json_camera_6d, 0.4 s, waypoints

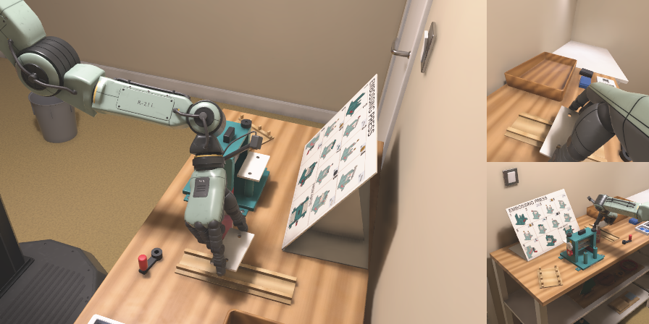R -25 172 915, 33 82 47, -36 57 -74, 70, tips 20 -5 150, 19 115 151, 8 53 77, -13 50 69. Camera 774, 5 -79 -61
{"arm": {"position": [-0.025, 0.172, 0.915], "rotation": [0.871, -0.075, -0.486, -0.364, 0.568, -0.739], "gripper": 0.070, "thumb": [0.020, -0.005, 0.150], "index": [0.019, 0.115, 0.151], "middle": [0.008, 0.053, 0.077], "ring": [-0.013, 0.050, 0.069]}}

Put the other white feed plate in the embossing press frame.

{"arm": {"position": [-0.041, 0.123, 0.891], "rotation": [0.796, -0.175, -0.579, -0.381, 0.599, -0.705], "gripper": 0.055, "thumb": [0.020, 0.002, 0.151], "index": [0.019, 0.108, 0.152], "middle": [0.008, 0.054, 0.076], "ring": [-0.013, 0.052, 0.068]}}
